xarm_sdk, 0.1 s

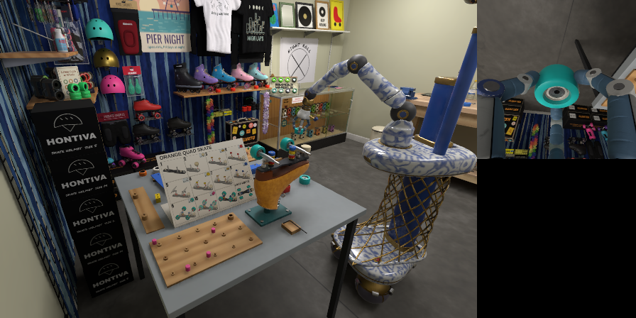R 426 -436 919, 13 -16 -98, 99 13 11, 52, tips 0 -33 146, 30 16 146, -31 18 146. Base. Camera 1058 1142 1424, -12 -91 -40, -99 13 0
arm.set_servo_cartesian([426.3, -435.7, 919.2, 173.6, 9.8, 96.5])
arm.set_gripper_position(313)
arm.move_thumb(0.0, -33.0, 146.2)
arm.move_index(29.9, 16.4, 146.2)
arm.move_middle(-30.6, 17.6, 146.1)
base.move(0.0, 0.0, 0.0)

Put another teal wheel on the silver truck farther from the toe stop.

arm.set_servo_cartesian([426.0, -435.8, 919.5, 173.6, 9.8, 96.5])
arm.set_gripper_position(223)
arm.move_thumb(0.0, -20.7, 142.6)
arm.move_index(14.6, 6.7, 141.2)
arm.move_middle(-15.4, 7.7, 141.1)
base.move(0.7, 49.4, -2.9)
